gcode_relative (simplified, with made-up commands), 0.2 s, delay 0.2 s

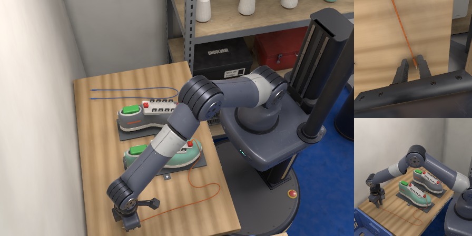R 634 122 32, 0 1 -100, 15 99 1, 24. Base. Camera 706 562 1239, -27 -49 -83, -88 48 0

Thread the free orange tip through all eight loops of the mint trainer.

G91 G1 X-1.2 Y0.7 Z-8.5 A0.0 B0.0 C-0.5 S24.2
